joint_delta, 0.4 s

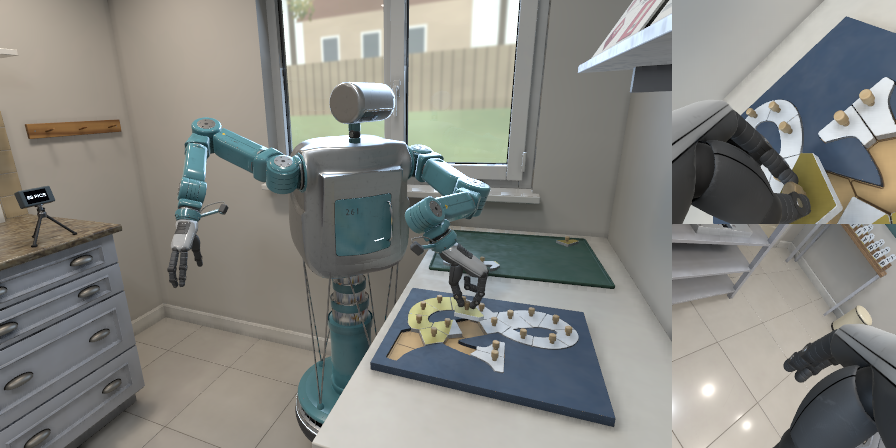R joints 70 147 -90 137 -107 30 -147, 199 -538 123, -5 0 -100, 88 -47 -5, 96, tips 15 -12 123, 21 106 124, 4 106 125. L joints 86 1 -79 69 38 -106 106, 598 45 88, 0 -1 -100, -68 -73 1, 1, tips 15 -35 124, 16 -59 126, 7 -44 65. Torso joints 260. Base. Camera 1253 -515 527, -90 34 -28, 37 93 -4

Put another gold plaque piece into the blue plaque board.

R501501503506495504507500t500500500 L499504500502500502499499t501493498i501506498m500500500 B477429438
